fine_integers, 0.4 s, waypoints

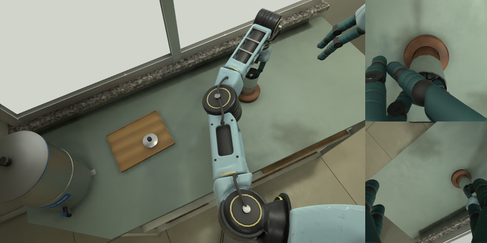R 474 37 421, 0 0 -100, 0 100 0, 112, tips 19 -66 131, 19 66 131, -19 66 131, -19 -66 131. L 627 232 136, 0 2 -100, -9 -100 -2, 7, tips 19 -35 118, 19 -58 136, -19 -17 140, -19 15 140. Base. Camera 22 300 864, 41 19 -89, 22 -97 -10
47433,3748,42072,-25,-31403,23,11170,1857,-6586,13115,1857,6571,13121,-1857,6571,13121,-1857,-6572,13120,62709,23221,13570,-31204,1363,-51,674,1890,-3531,11784,1857,-5824,13598,-1857,-1741,14012,-1857,1513,14026,0,0,0

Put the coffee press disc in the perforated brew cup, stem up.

47436,3762,42072,-25,-31404,30,11170,1857,-6583,13116,1857,6567,13122,-1857,6567,13122,-1857,-6567,13122,62739,23237,16405,-31201,1360,-54,791,1891,-3537,11698,1857,-5969,13516,-1857,-1916,14031,-1857,1707,14022,0,-14,-1
